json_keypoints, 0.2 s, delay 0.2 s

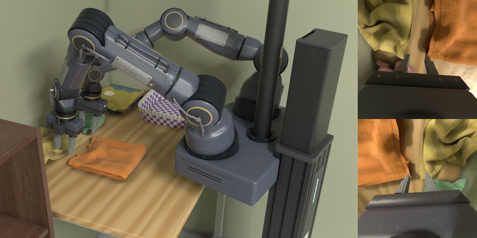R 565 160 67, 12 8 -99, 96 25 14, 40. L 526 305 67, 13 3 -99, -96 -25 -14, 40. Base. Camera -498 1119 866, 50 -72 -48, -81 -59 3
{"right": {"points": [550.2, 150.9, 185.9, 536.0, 153.1, 63.1, 593.3, 167.8, 71.3]}, "left": {"points": [509.5, 302.1, 186.0, 497.1, 297.7, 63.0, 554.3, 312.9, 71.2]}, "base": [0.0, 0.0, 0.000]}

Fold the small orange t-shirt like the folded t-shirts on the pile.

{"right": {"points": [520.8, 187.6, 186.3, 506.9, 189.3, 63.5, 563.5, 206.5, 71.8]}, "left": {"points": [474.4, 337.1, 186.0, 462.0, 332.5, 63.0, 518.6, 350.2, 71.2]}, "base": [19.3, -13.0, -0.044]}
